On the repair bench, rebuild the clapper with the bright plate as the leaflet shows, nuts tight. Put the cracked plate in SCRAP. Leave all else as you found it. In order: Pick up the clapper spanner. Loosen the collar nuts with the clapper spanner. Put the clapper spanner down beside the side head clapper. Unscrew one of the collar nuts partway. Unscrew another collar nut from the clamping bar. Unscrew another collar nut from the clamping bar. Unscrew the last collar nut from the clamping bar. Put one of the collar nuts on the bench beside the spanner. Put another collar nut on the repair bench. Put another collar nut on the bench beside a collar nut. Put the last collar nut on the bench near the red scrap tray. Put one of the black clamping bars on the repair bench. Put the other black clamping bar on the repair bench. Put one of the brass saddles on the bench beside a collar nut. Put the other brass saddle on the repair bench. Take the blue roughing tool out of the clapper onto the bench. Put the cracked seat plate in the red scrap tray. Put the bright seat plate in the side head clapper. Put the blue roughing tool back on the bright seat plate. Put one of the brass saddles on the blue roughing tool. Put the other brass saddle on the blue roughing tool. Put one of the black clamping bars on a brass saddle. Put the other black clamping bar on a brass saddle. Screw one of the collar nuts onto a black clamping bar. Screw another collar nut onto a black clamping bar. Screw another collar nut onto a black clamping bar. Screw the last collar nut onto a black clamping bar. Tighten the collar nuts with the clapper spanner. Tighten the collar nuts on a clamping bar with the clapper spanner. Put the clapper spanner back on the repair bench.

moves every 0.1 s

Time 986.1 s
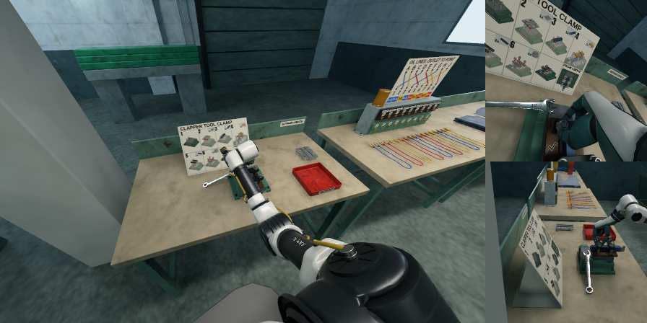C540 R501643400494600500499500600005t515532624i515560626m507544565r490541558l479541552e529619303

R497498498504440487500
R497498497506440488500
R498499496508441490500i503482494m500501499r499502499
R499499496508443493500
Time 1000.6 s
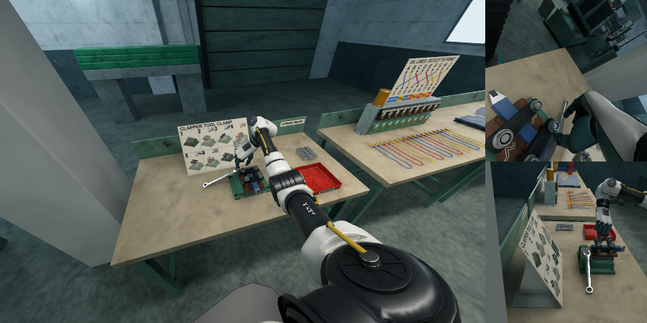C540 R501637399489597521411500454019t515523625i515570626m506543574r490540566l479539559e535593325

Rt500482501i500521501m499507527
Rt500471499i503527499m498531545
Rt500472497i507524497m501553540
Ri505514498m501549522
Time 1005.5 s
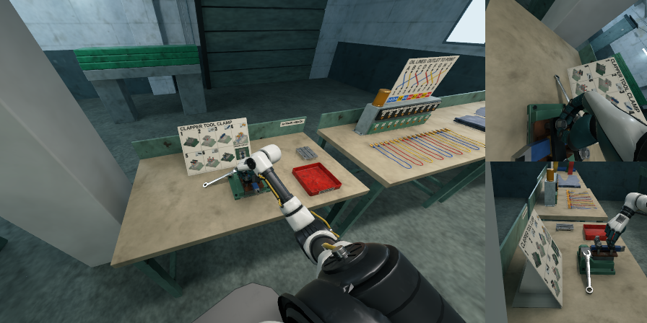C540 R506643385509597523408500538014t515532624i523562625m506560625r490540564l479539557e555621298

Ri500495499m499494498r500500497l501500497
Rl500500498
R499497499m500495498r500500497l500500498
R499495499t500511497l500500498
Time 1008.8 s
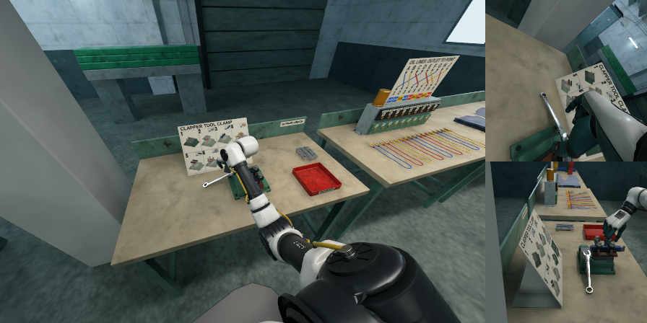C540 R484632386506598520417494555038t515510625i515582626m506543574r490540566l479539559e528621300

R511500498499527507500t500510500i500489500
R511500498499527507500t500509500i500489500
R512501498499528507500t500508500i500494500
R512501498499528507500t500500499i500496499
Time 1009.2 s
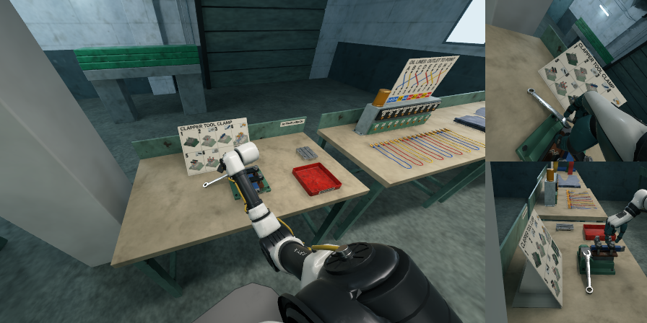C540 R489633386503599516444488582021t515521625i515571626m506543574r490540566l479539559e529625295

R511501498499527507500t501506498i501491498m500500498r500500499l500500499
R511501498499528507500t500502500i500497500m500501500r500500501l500499500
R512501498499528507500t501508499i501494499m500500499r500500499l500500499
R512501498499528507500t501512498i501491498m500500497r500500497l501500497
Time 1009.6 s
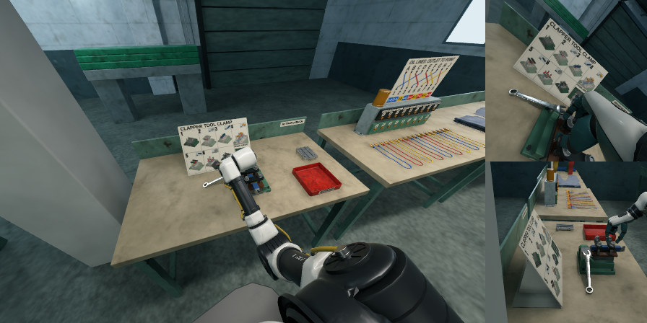C540 R493634385498599514480486597013t516526624i516564624m507543573r490540565l478539559e527627291

R511501498499527507500t499500500i500504500m500500501r500500501l501500501
R511501498499527507500t499495501r500500502
R511501498499527507500i499508502r500500502l500500502
R512500498499528507500
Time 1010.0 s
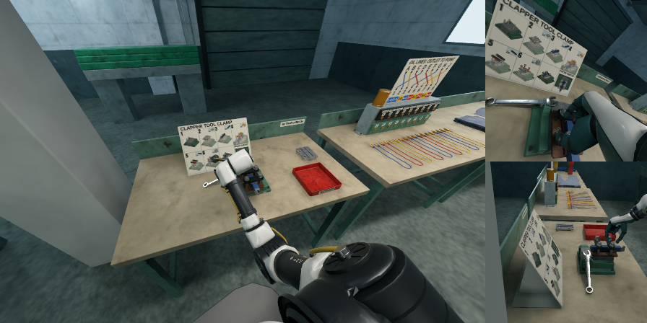C540 R498635385493599514518487598018t515524624i515570625m507544574r490540566l479539560e524628289

R512501498499528507500
R511500498499528507500
R511501498499528507500
R511500498498528507500
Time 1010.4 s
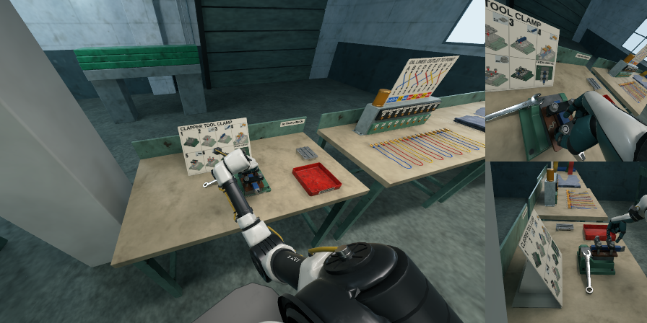C540 R502636385489598516554492584018t515523624i515570626m507544574r490540566l479539560e521627289

R512502498498527507500
R511502498499525506500
R509506498499520505500
R505511498499512503500
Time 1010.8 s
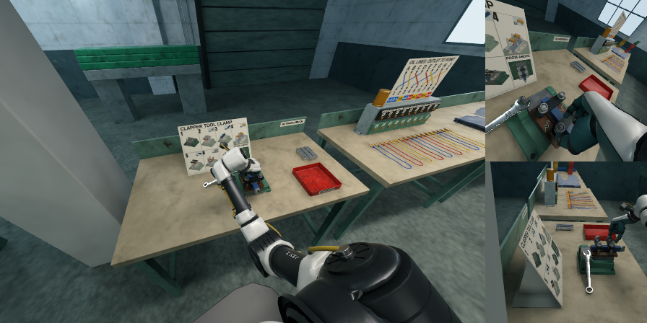C540 R506638385486597518577500563018t515523624i515570626m507544574r490540566l479539560e520625292

R502514498500506502500
R500513498
R499508498
hold
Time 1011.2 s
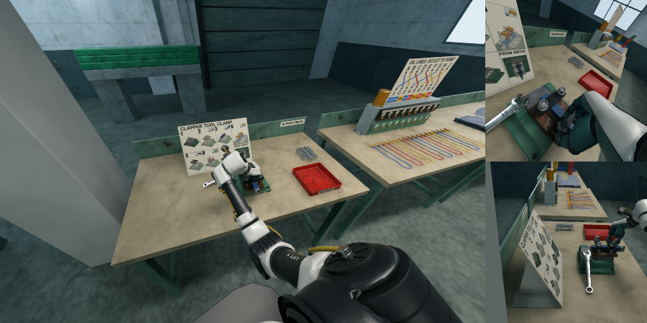C540 R507643385486597518579500561018t515523624i515570626m507544574r490540566l479539560e521626291

R500500499
hold
R500498499
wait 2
Rt500504500i500495500
Rt500506500i500494500
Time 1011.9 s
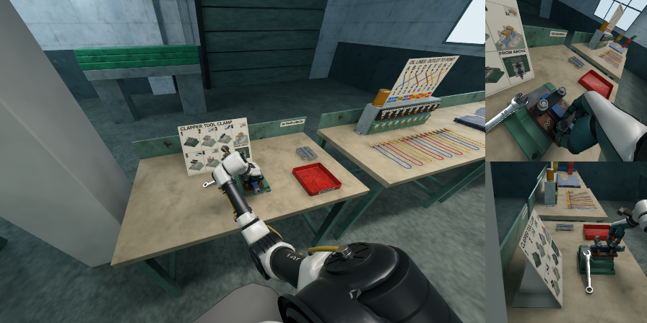C540 R507643385486597518579500561015t515525624i515567626m507544574r490540566l479539560e521626291

Ri500494500
Rt500504500i500494500
Rt500504500i500493500
Rt500504500i501493500
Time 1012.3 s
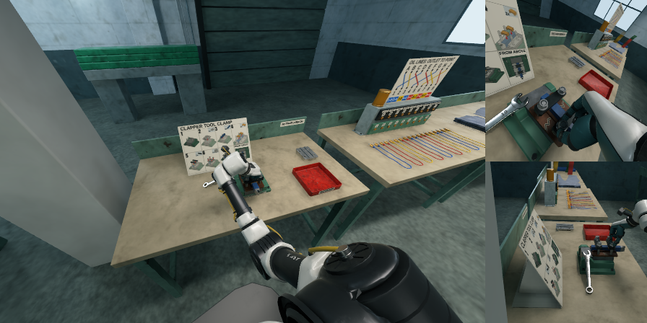C540 R507643385486597518579500561008t515530625i515561626m507544574r490540566l479539560e521626291

Rt500502499i501495498
Rt501508497i502490496m500500498r500500498l500500499
Rt501514496i502485494m500500497r500500497l500500497
Rt502515495i503484494m500500497r500500497l501500497
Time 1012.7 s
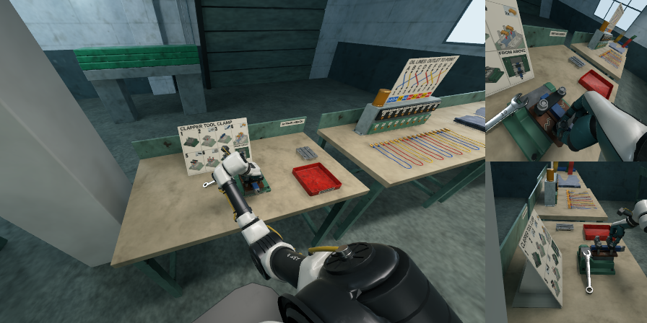C540 R507643385486597518579500561006t515531624i516560625m507544572r490540564l479539558e521626291

R499497498500499499500m500500497r500500497
R499497499498481498500i503484494m500500497r500500497l501501498
R499497501496458495500t501514496m500500497r500500497l500500498
R499497501495442492500i502483494m500500497r500500497l500500498
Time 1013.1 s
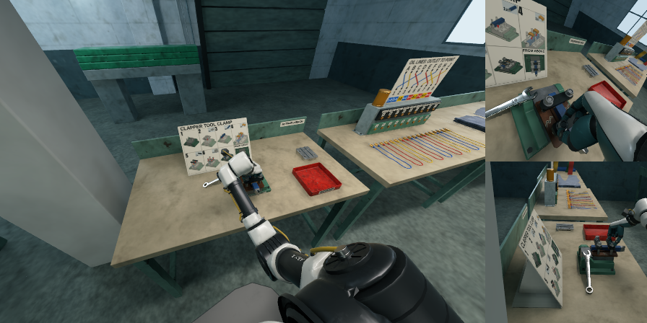C540 R507643385486599509554500584006t515531624i516560626m507544569r490540561l479539555e526627290

R498496501496438490500m500500497r500500497l500500498
R497497500498437488500
R496497499500437486500m500500497r500501498l500501498
R496497498503437486500
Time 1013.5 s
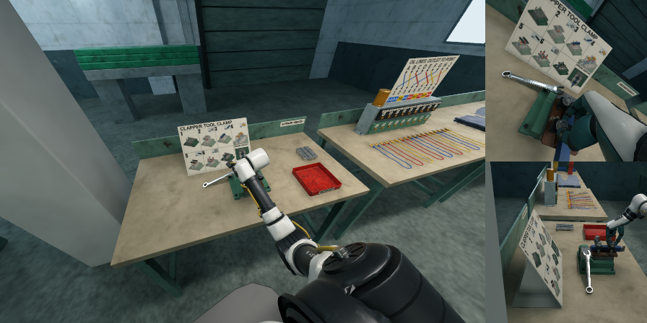C540 R506643385500600500472500596006t515531624i516560626m507544565r490541558l479540552e540626293

R497497497506437487500
R499497496508438490500m500501498r499501499l500501499
R500497496509439492500
R501498496508441495500
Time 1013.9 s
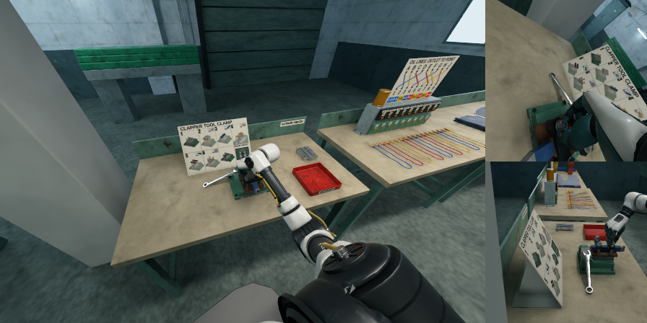C540 R505643385508598516410501544006t515531624i516560626m507545563r490542557l478541551e553621299

R502498497507442498500r500501499l500501499
R503498498504443500500
R503498499502443501500
R503498500501444501500
